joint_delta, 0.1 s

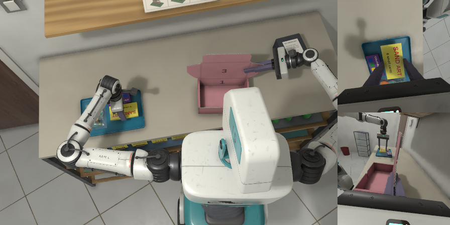R joints 62 49 -66 77 141 -66 -84, 526 -111 994, 0 94 -34, 100 1 0, 2. L joints 73 86 -78 110 87 -86 -57, 370 449 906, -1 1 -100, -99 -17 0, 68. Torso joints 371. Base. Camera -185 132 2240, 38 7 -92, 2 -100 -7

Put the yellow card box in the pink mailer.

R500500500500500500499498 L503497503502502494505497 B500500500
